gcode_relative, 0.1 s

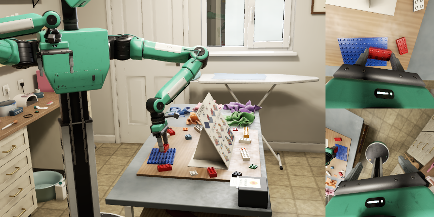R 404 -130 1347, 0 0 -100, 0 -100 0, 110. L 400 335 933, 11 13 -98, 77 -64 0, 63. Base. Camera 1979 -308 1604, -89 36 -27, 39 92 -3

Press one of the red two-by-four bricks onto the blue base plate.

T2 G91 G1 X-21.3 Y13.4 Z-6.3 A0.0 B0.0 C2.3 S53.0
